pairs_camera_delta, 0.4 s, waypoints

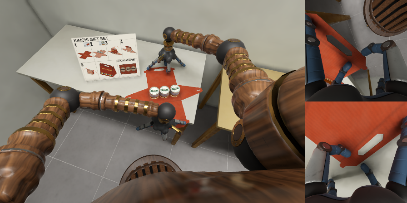R 109 -263 1089, 2 56 83, -13 -82 55, 49, tips 0 -34 163, 146 0 157, 0 34 163, -142 0 161. L 55 156 856, -2 39 92, 13 91 -39, 48, tips 0 34 163, 144 0 160, 0 -33 163, -145 0 159. Base. Camera 1622, 0 -49 -87

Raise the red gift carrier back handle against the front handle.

R: position x=+1 y=+10 z=-4 rotation rx=-0.5 ry=+0.0 rz=+0.0 grip=+1 thumb thumb_x=+0 thumb_y=-1 thumb_z=+0 index index_x=+0 index_y=+0 index_z=+0 middle middle_x=+0 middle_y=+1 middle_z=+2 ring ring_x=-4 ring_y=+0 ring_z=-3 | L: position x=-1 y=-8 z=+5 thumb thumb_x=+0 thumb_y=+0 thumb_z=+0 index index_x=+4 index_y=+0 index_z=-4 middle middle_x=+0 middle_y=+0 middle_z=+0 ring ring_x=-2 ring_y=+0 ring_z=-1 | base forward=+0 left=+0 turn_left=+0.0
